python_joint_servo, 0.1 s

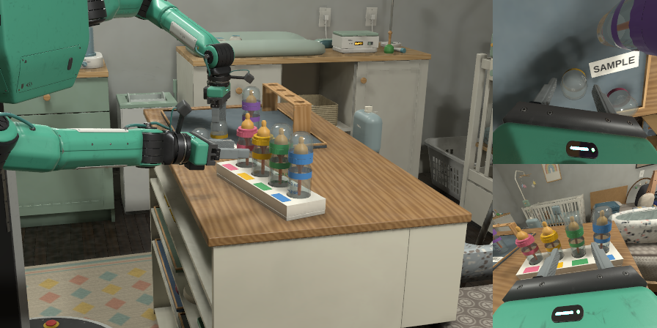R joints 59 39 -92 109 -36 -26 -80, 605 10 973, 67 73 -14, 74 -67 0, 64. L joints 101 98 -127 121 -106 69 35, 353 518 890, 0 1 -100, 15 -99 -1, 72. Torso joints 696. Base. Camera 1116 -1316 1385, -33 90 -30, 94 35 1
right.servo_j([1.030, 0.678, -1.606, 1.908, -0.623, -0.459, -1.402])
right.gripper.move(0.064)
left.servo_j([1.763, 1.710, -2.208, 2.108, -1.848, 1.209, 0.616])
left.gripper.move(0.072)
torso.move(0.696)
base.move(0.000, 0.000, 0.000)

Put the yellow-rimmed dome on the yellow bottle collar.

left.servo_j([1.742, 1.691, -2.228, 2.094, -1.861, 1.167, 0.629])
